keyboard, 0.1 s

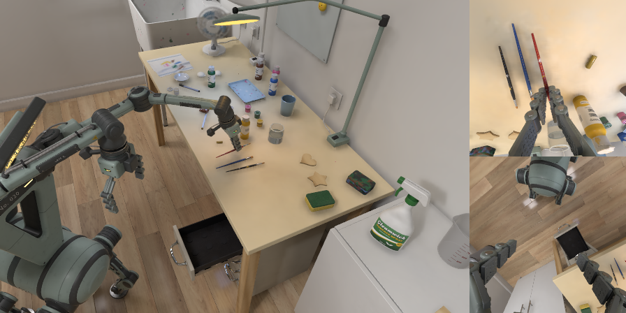R -261 717 573, 0 100 0, 33 0 94, 116. L 53 937 1022, 26 95 17, -54 0 84, 7. Camera 1319, 3 70 71, 100 -5 0

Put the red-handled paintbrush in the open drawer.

L> a6 r10 s4 x7
